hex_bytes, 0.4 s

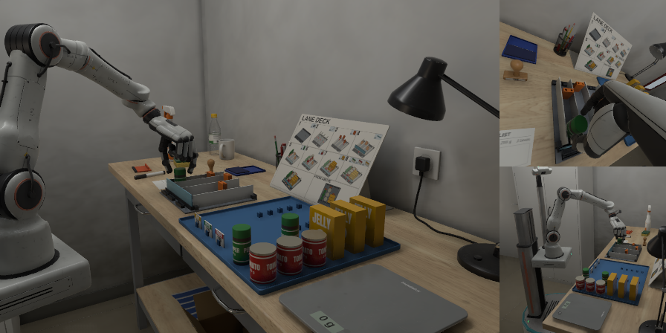R -255 329 1371, 0 100 0, 99 0 -12, 33, tips 21 29 176, 22 104 178, 9 63 98, -14 59 85, -31 57 77. Base. Camera 423, 0 23 97, 100 2 0

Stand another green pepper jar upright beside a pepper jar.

67C96B62E7FA7FC86CC0B8008008008008008008007F68378027F984580A80182F800800800
